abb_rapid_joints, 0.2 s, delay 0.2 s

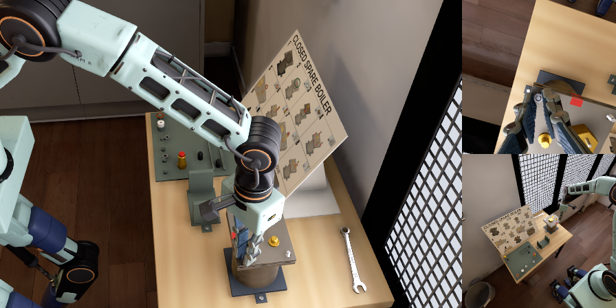R joints 27 40 12 85 -9 56 130, 563 -182 939, 0 0 -100, -61 79 0, 12. Torso joints 360. Base. Camera 458 -718 1735, 8 71 -70, 100 -7 5
MoveAbsJ [26.7,40.0,11.6,85.3,-9.2,55.6,129.6], vmax, fine, tool0;
g_MoveTo 12.1;
Set_torso [360.0];
Set_base [0.0,0.0,0.0];

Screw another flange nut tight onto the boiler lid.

MoveAbsJ [26.8,39.9,12.1,85.2,-9.5,55.9,130.6], vmax, fine, tool0;
g_MoveTo 22.3;
